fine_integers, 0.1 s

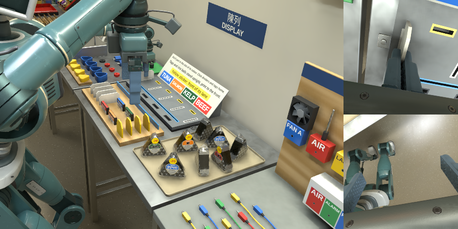R 324 -330 413, 0 0 -100, 0 -100 0, 110. L 526 538 54, 1 0 -100, 27 -96 0, 3. Base. Camera 229 -979 725, 24 83 -50, 97 -25 7
32415,-33048,41266,-31413,0,-9,11000,52641,53828,5391,-31109,-4205,-152,304,0,0,0

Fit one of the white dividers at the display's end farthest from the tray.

32415,-33056,41238,-31411,-1,-3,11000,52637,53840,5391,-31095,-4203,-146,1604,-5,-2,1
